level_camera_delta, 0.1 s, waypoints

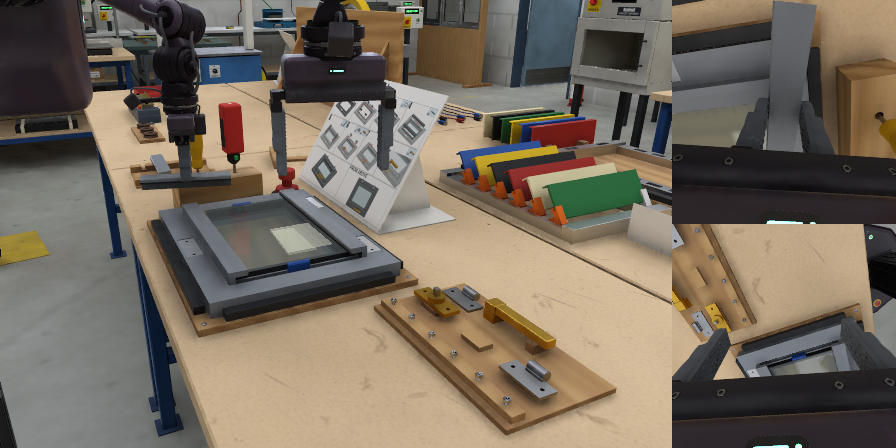R -4 185 659, 0 100 0, -98 0 -18, 110. L -298 332 1100, -1 100 -2, -22 2 98, 30. Base. Camera 452, 0 37 93, 100 0 0

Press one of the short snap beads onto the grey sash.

R500500500501500501500 L567499508500477499488 B500499500
